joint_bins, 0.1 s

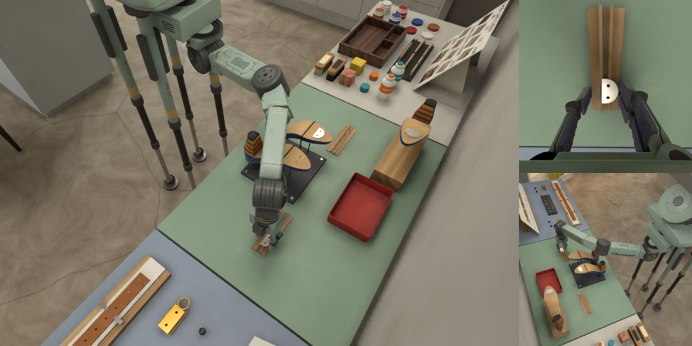R joints 10 105 108 56 68 84 -152, 762 -396 833, 0 0 -100, 100 0 0, 46. Torso joints 605. Base. Camera 979 -734 1732, -33 47 -82, 82 58 0

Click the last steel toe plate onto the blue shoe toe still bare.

129 128 128 125 128 129 130 98 128 128 128 128
